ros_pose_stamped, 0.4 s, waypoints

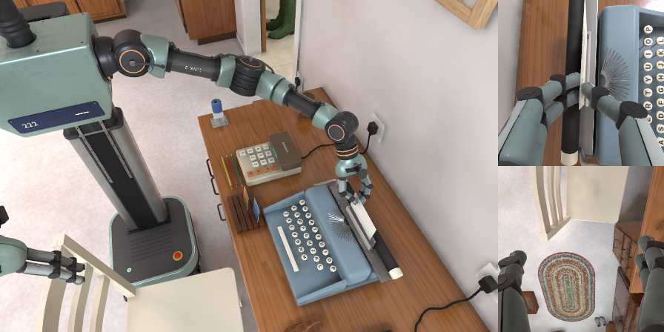R 629 16 512, 0 0 -100, 0 100 0, 126, tips 0 -75 146, 12 74 147, -12 74 147. L 480 763 193, 50 12 -86, 0 -99 -14, 0, tips 0 8 145, 12 -7 147, -12 -6 146. Camera 932 340 1068, -61 14 -78, 28 96 -5
right_pose: {position: {x: 0.6292, y: 0.0164, z: 0.5118}, orientation: {x: 0.000, y: -1.000, z: 0.001, w: 0.001}}
right_gripper: {position: 0.1261}
right_thumb: {thumb_x: 0.0000, thumb_y: -0.0749, thumb_z: 0.1456}
right_index: {index_x: 0.0115, index_y: 0.0736, index_z: 0.1467}
right_middle: {middle_x: -0.0115, middle_y: 0.0736, middle_z: 0.1467}
left_pose: {position: {x: 0.4800, y: 0.7631, z: 0.1935}, orientation: {x: -0.964, y: 0.019, z: -0.256, w: 0.069}}
left_gripper: {position: 0.0000}
left_thumb: {thumb_x: 0.0000, thumb_y: 0.0081, thumb_z: 0.1454}
left_index: {index_x: 0.0115, index_y: -0.0071, index_z: 0.1467}
left_middle: {middle_x: -0.0115, middle_y: -0.0057, middle_z: 0.1463}

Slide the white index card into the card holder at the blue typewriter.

right_pose: {position: {x: 0.6287, y: 0.0159, z: 0.5120}, orientation: {x: 0.000, y: -1.000, z: 0.001, w: 0.001}}
left_pose: {position: {x: 0.4863, y: 0.7663, z: 0.1754}, orientation: {x: -0.964, y: 0.019, z: -0.255, w: 0.073}}
left_thumb: {thumb_x: 0.0000, thumb_y: 0.0043, thumb_z: 0.1439}
left_index: {index_x: 0.0115, index_y: -0.0037, index_z: 0.1452}
left_middle: {middle_x: -0.0115, middle_y: -0.0023, middle_z: 0.1448}
